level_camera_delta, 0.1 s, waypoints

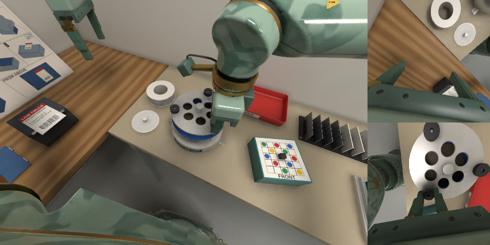R 80 280 188, -1 100 0, 19 0 98, 24. L -268 203 422, 0 100 0, 6 0 -100, 110. Base. Head 17 56. Camera 409, 0 83 56, 100 0 0

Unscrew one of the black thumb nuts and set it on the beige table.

R501500500500439500485 L500500500500500500500 B500500500 E496500
